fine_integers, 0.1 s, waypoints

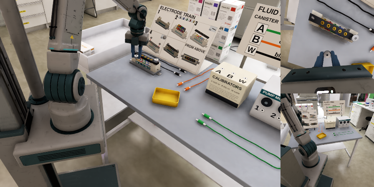R 390 334 111, 0 0 -100, 88 -47 0, 24. Base. Camera 162 -617 637, 20 75 -62, 97 -23 4
39003,33383,11143,-26925,-16110,-42,2385,0,0,0

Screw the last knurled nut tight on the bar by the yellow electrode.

39518,35561,11344,-22844,-21500,-17,1385,20,6,-2
